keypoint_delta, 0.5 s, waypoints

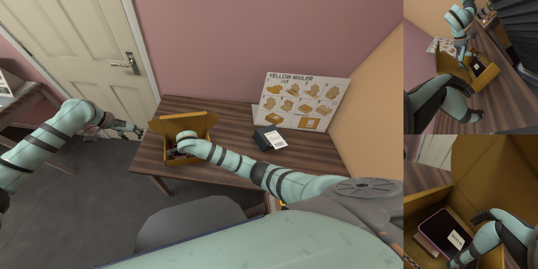R -66 586 350, 4 100 0, -15 0 99, 80, tips 13 -7 104, 18 85 105, 4 86 106. L -296 492 331, -8 100 6, -96 -6 -26, 38, tips 13 -14 104, 17 -64 106, 3 -65 105. Base. Head -14 52. Camera 1453, 1 82 58, 100 -1 0

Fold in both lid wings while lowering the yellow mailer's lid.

R565443487530498538474502460t499515500i500486500m499486499 L473494503568485615569473532t500501500i500500500m500500500 B500500500
